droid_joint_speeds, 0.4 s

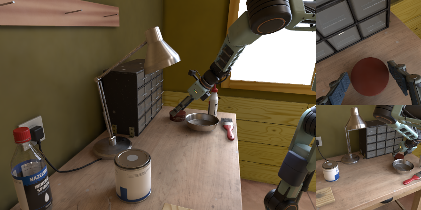R joints 7 84 -57 108 145 47 86, 400 -494 823, 38 -52 -77, -80 -60 1, 83. Torso joints 441. Camera 853 383 1192, -34 -88 -33, -93 36 1

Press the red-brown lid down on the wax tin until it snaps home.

[0.00, -0.04, -0.01, 0.03, -0.03, 0.00, 0.00, 0.35, 0.000]
